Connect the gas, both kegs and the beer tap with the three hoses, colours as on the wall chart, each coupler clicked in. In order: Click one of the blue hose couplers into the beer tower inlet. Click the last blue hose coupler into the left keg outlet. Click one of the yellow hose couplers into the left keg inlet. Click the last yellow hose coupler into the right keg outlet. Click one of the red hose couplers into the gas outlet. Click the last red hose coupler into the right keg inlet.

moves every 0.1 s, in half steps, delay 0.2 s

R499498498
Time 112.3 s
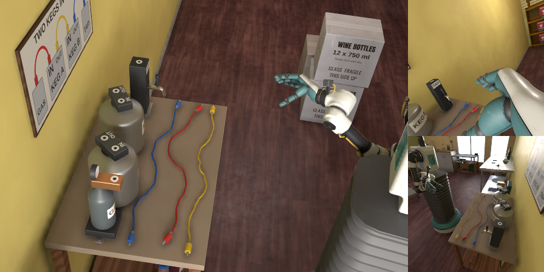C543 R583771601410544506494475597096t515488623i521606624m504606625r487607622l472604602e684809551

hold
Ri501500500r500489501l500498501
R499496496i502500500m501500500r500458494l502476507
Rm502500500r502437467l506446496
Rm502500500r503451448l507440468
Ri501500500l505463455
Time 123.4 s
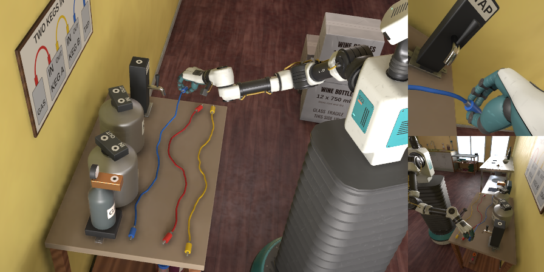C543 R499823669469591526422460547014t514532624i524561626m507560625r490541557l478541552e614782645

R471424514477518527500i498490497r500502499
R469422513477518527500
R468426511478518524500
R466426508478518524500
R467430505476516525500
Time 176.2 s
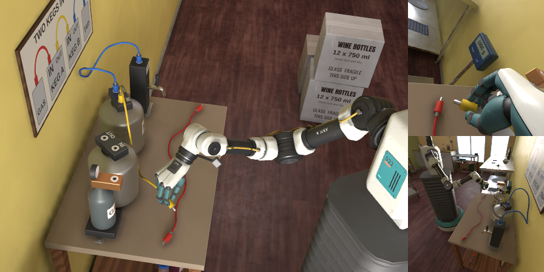C543 R487809511482598490437480425014t516531624i523559625m506559625r490541557l479540552e584788550

R446414538525496529500r500501499
R447416542526496531500r500501499
R447420542526496531500
R448426544526496531500
R446432545525498529500
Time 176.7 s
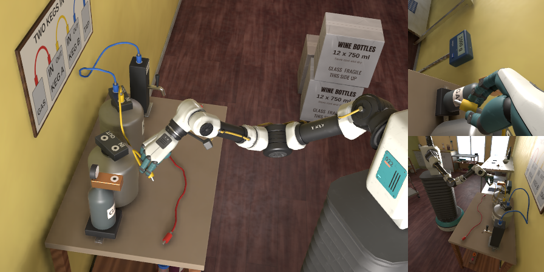C543 R470785524454588511446483417013t516531624i523559625m506559626r490542556l478542551e574779548

R445442547525498529500
R445450547527498529500
R443464550529498528500
R442476551529498528500t500522492i499491496m499488494r500501500
R443492548528498526500t501524491i498489496m499487494
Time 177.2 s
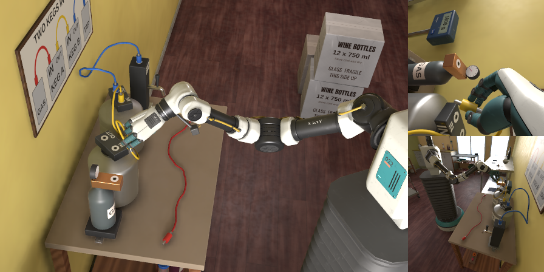C543 R454771537434569529452490413013t516531624i523559625m506559626r490542556l478542551e567772546

R452504543525500523500
R461512535519500519500
R473514525514500514500
R486510514510500509500t500521493i499491497m500489495
R498502505t500517495i499493498m501491496
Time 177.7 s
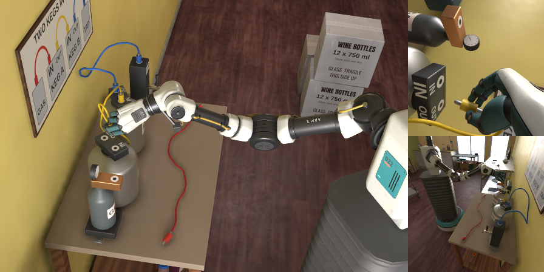C543 R441772548423551539454499411013t516531624i523559625m505559626r490543556l478542551e564767543

hold
R504496499501500502500m500490495
hold
hold
hold
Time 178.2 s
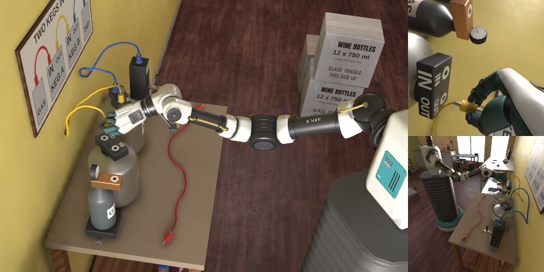C543 R440773549421547541454500411014t515530624i523558625m506560626r490543556l478542551e564768543

hold
R498512501496500499500
R494530502494500500500
R496528499496500499500
R499514498
R501504497
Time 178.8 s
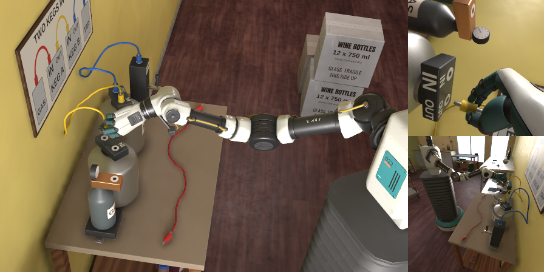C543 R438778549422548539454498411014t515530624i523558625m506560626r490543556l478542551e563767542

R499504498
R499502498
R500502500
R502504499
R504504499
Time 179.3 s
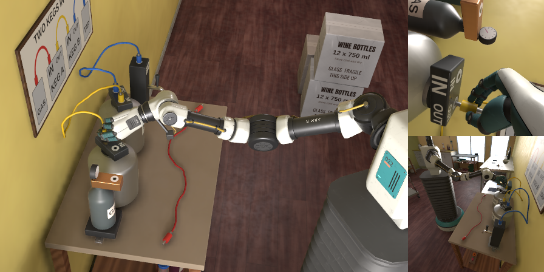C543 R437780549422548539454498411014t514530624i523558625m506560626r490543556l478542551e563767541

R506504498t503519494m499489495
Rt504522492i499493497m499488494
Rt504524491i499492497m499487494
Rt503522492m500488494
Rt503517494i499494498m500489495
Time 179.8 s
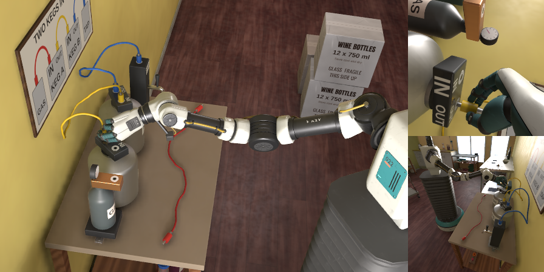C543 R437782549422548539454498411013t514531624i524558625m506560626r490543556l478542551e563767541

hold
hold
R507504502496500508500t503521493i498493497m499488494
R508510504493500515500
R508516504492500513500t504524491i498491497m499486493
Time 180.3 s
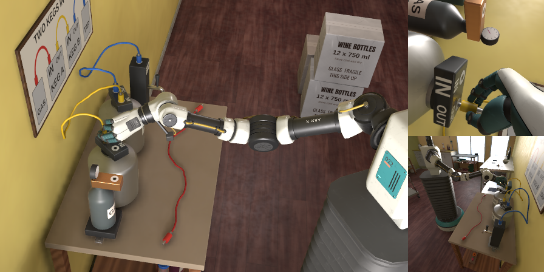C543 R438782549421547539454496411014t514531624i523558625m506560626r490543556l478542551e564768542

R505520502492502507500t505527489i499490496m499485492
R501522504493502505500t506530488i499488496m499484492
R499526504494500502500
R500528506496500499500m500482491
R500524506496500499500t509528488
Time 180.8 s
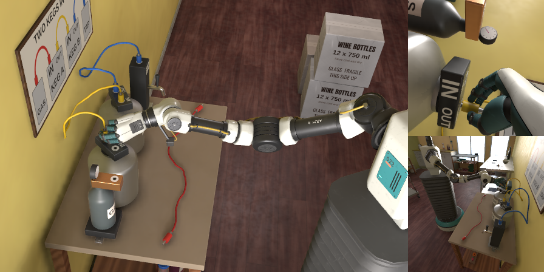C543 R438784550417542536455486412012t511532623i524557625m505561626r490543556l478542551e566771544

R500524506
R498524507t508527489i497488495m499482492
hold
hold
R498522507
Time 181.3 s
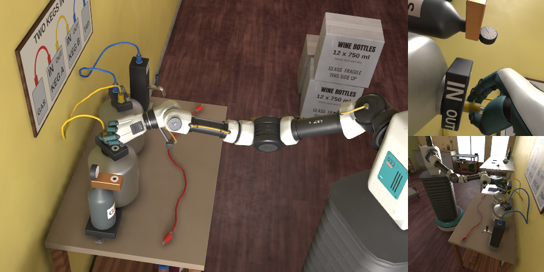C543 R438785550416542535455484412012t509534623i524558625m507562627r490543556l478542551e566771544

hold
hold
R499512504
R501504502501500497500
R500496500
R502492499t507520493i498490497m498486494
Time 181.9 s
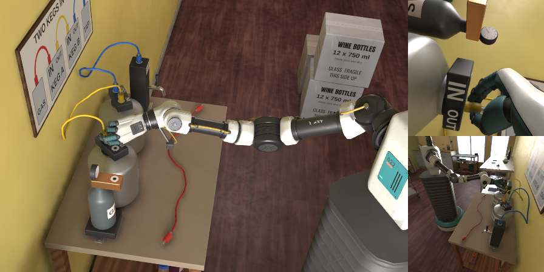C543 R438785550416542535455484412012t509534623i524558625m508562627r490543556l478542551e567771545

R502492499500500500500t502507498i499497499m499495498
R502492499t499499500i500501500m500501500
Rt499497500i500503500m500503500
Rt500496500i500505500m500505500
Rt503495501i500507500m499505499r500498503l500498504
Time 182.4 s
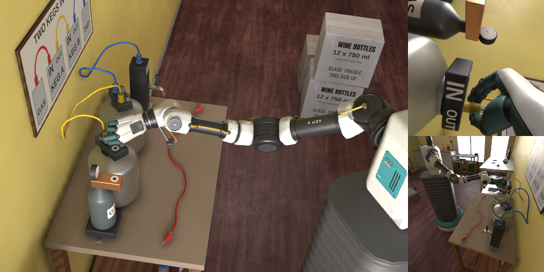C543 R438785550417543535455484412016t508531623i524560625m508564627r490543556l478542551e567772545

Rt505497501m499502499r500497504l500499503
Rt505498501i500503500m499500499r500499505l501498506
Rt503494500i500506500m500504499r500499503
R507492495t502494500i500506500m500505499l500500503
R511490494497500499500r500500502l500500502
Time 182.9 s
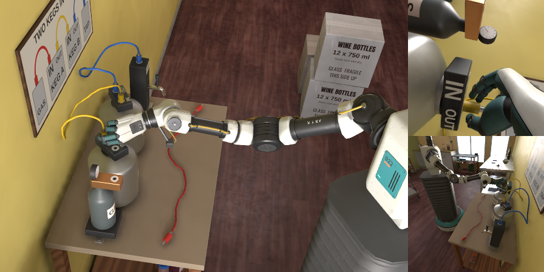C543 R438784550417543535455484412028t514526624i524568625m506569626r490541561l479539557e567772545

R519482489494502496500r500500502
R530472483490504495500r500500502
R549462470482506492500r500500502l500500501
R563458463474510488500r500500502
R566462459470514487500
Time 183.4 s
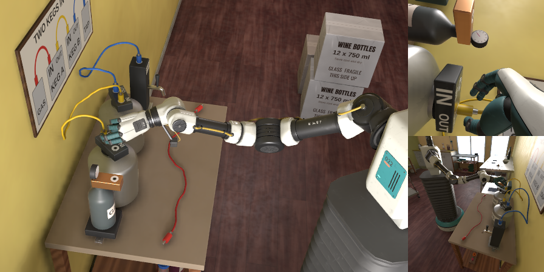C543 R445779545420550533451478416037t515521624i524573625m507573625r490540565l478539559e571776548

R562474461467516486500
R556490465467518484500l501500500
R550502467467518484500
R546514467467518484500
R542522468467518486500
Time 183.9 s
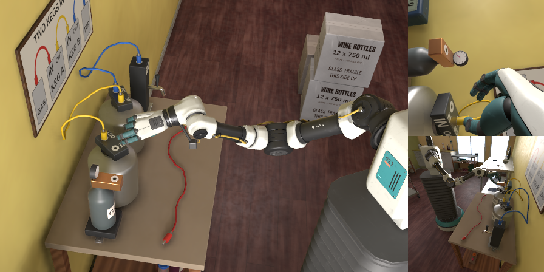C543 R460776536432569527436463433037t515521624i524573625m507573625r490540566l479539560e579783550

R542532468467520486500
R541538471469520485500
R541544471469520485500
R541548471469520485500
R541552471469522485500
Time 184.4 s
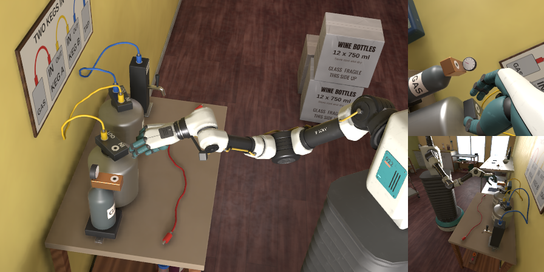C543 R470786529445581517422456455037t515521624i524573625m507573625r490540566l479539560e585790548

R541552471470522487500
R541554473471522489500
R541556473471522489500
R541558473470522487500
R541558473470522487500
